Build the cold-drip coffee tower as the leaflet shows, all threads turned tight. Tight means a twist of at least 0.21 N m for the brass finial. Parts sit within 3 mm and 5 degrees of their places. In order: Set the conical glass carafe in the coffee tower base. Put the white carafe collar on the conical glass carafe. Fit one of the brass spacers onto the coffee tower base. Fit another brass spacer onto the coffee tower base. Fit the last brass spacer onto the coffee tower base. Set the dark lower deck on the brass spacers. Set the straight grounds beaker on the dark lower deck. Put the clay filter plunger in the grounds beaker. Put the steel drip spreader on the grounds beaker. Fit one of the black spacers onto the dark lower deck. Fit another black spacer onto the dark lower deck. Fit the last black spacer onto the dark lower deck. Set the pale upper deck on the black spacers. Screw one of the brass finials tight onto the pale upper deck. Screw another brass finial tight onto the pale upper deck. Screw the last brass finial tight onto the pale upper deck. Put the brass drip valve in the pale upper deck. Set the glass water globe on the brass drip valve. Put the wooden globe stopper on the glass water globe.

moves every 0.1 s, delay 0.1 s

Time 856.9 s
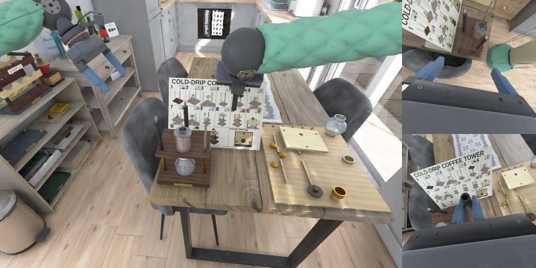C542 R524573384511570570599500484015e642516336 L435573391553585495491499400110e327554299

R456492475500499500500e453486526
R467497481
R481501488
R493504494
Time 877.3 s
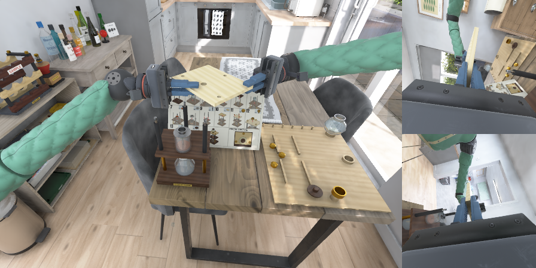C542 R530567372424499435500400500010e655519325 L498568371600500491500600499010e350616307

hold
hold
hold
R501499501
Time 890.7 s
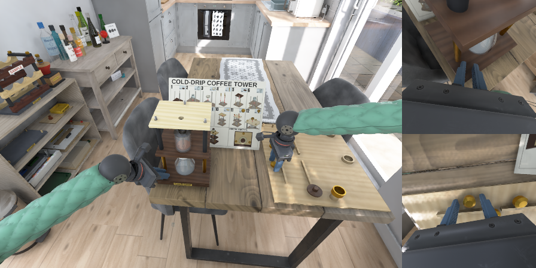C542 R575661383499600500497500600048e668551318 L467656368554570546565500424016e340639266

hold
hold
R499498499
hold
hold
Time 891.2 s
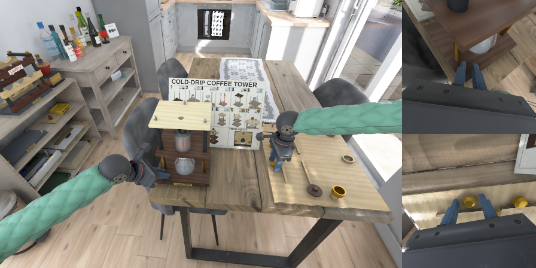C542 R575661383499600500497500600048e668551318 L467656368554570546565500424016e340639266

hold
hold
hold
R500498499500500499493
R500498499500500499504
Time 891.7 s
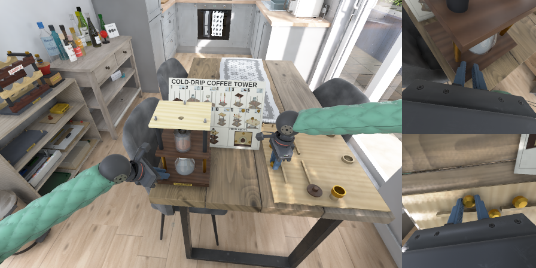C542 R575661383500600500497500600027e668551318 L467656368554570546565500424016e340639266

hold
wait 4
R499490499
R497481500500499500500e498492502
R491473500500497500500e495488505
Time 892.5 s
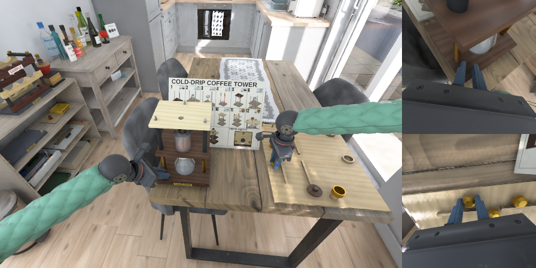C542 R575660383500600500497500600027e668550318 L467656368554570546565500424016e340639265

R484467501500494500500e493487508
R479464501500488500500e490487511
R476463502500483500500e490485512
R473463501500481500500e486486515
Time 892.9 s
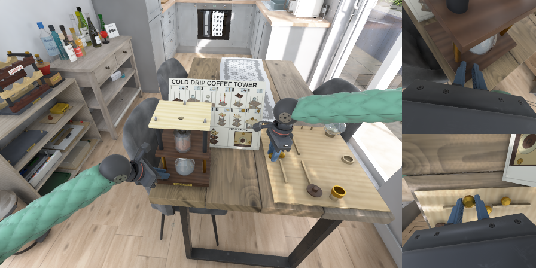C542 R569647384500600500487500599027e667544319 L467656368554570546565500424016e340639265

R470459502500481500500e485483516
R467458502500480500500e481481519
R467458503500480500500e480481519
R467460504500481500500e478484520
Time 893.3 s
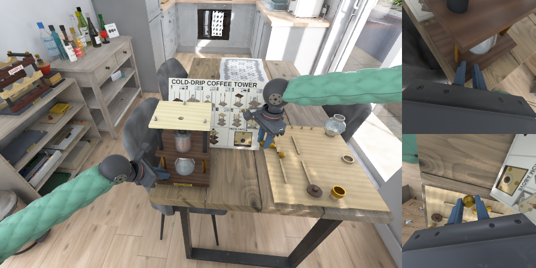C542 R556631385500600500459500591027e661537325 L467656368554570546565500424016e340639265

R467461506500481500500e477483520
R468464506500481500500e477482519
R469465506500481500500e476484519
R468467507500481500500e475486519
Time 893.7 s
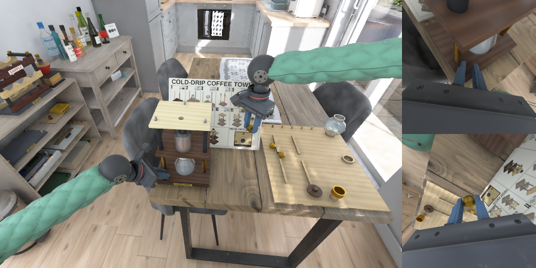C542 R543614387500600500435500576027e652529332 L467656368554570546565500424016e340639265

R468467508500481501500e473487519
R467468509500480500500e472486519
R467469509500480500500
R468473508500481500500
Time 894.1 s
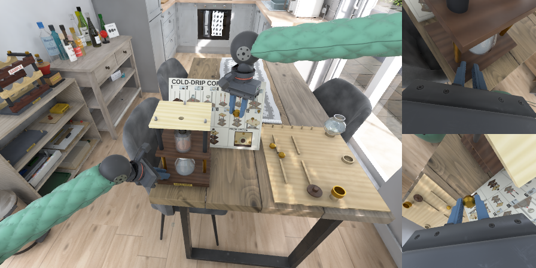C542 R527599391500600500413500550027e639521341 L467656368554570546565500424016e340640265

R469475508500482501500
R469478507500481501500e471493517
R469480506501481500500e470492516
R466481505501481500500e468494517
